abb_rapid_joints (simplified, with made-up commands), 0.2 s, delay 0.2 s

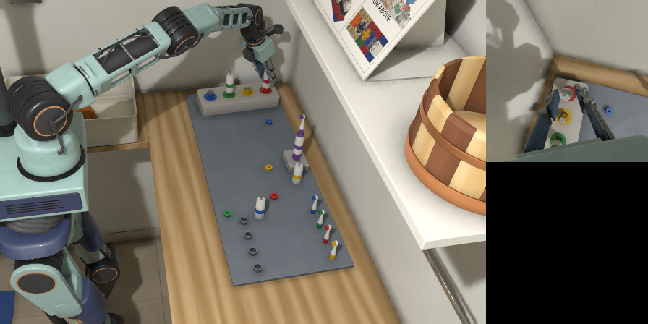R joints -28 76 28 39 -38 46 21, 679 470 109, 35 20 -92, 50 -87 0, 37. Torso joints 434. Base. Camera 205 -951 1132, 20 69 -69, 97 -22 6
MoveAbsJ [-27.8,76.3,28.0,39.4,-38.1,46.4,21.3], v10, fine, tool0;
g_MoveTo 37.5;
Set_torso [434.4];
Set_base [0.0,0.0,0.0];

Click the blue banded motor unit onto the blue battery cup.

MoveAbsJ [-26.7,73.3,31.2,40.0,-40.2,50.0,21.6], v200, fine, tool0;
Set_base [-0.2,0.1,0.0];
